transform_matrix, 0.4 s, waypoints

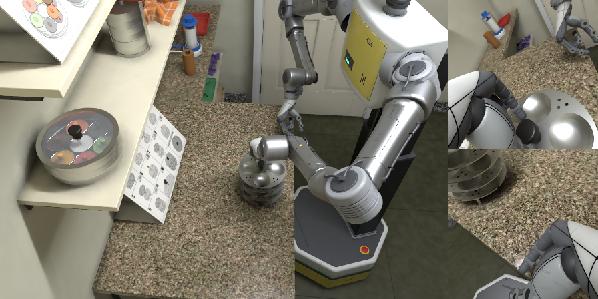R 246 -126 910, -42 55 -72, 88 5 -47, 13, tips 15 30 134, 16 72 136, 7 47 80, -11 44 71. L 462 84 1034, -1 1 -100, -10 99 1, 23, tips 14 -23 134, 16 -79 135, 7 -47 80, -11 -43 71. Base. Camera 745 900 2141, -11 -63 -77, -97 22 -4
right matrix: 0.221 0.881 -0.418 0.246 0.833 0.052 0.551 -0.126 0.507 -0.470 -0.722 0.910; gripper: 0.013; thumb: 0.015 0.030 0.134; index: 0.016 0.072 0.136; middle: 0.007 0.047 0.080; ring: -0.011 0.044 0.071
left matrix: -0.995 -0.104 -0.009 0.462 -0.104 0.995 0.009 0.084 0.008 0.010 -1.000 1.034; gripper: 0.023; thumb: 0.014 -0.023 0.134; index: 0.016 -0.079 0.135; middle: 0.007 -0.047 0.080; ring: -0.011 -0.043 0.071
base: 0.000 0.000 0.000

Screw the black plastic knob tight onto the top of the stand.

right matrix: 0.221 0.881 -0.418 0.246 0.833 0.052 0.551 -0.126 0.508 -0.470 -0.722 0.910; index: 0.016 0.071 0.136; ring: -0.011 0.044 0.072
left matrix: -0.751 -0.660 0.004 0.463 -0.660 0.751 -0.004 0.087 -0.001 -0.005 -1.000 1.033; gripper: 0.024; thumb: 0.014 -0.024 0.134; index: 0.016 -0.078 0.135; ring: -0.011 -0.043 0.070
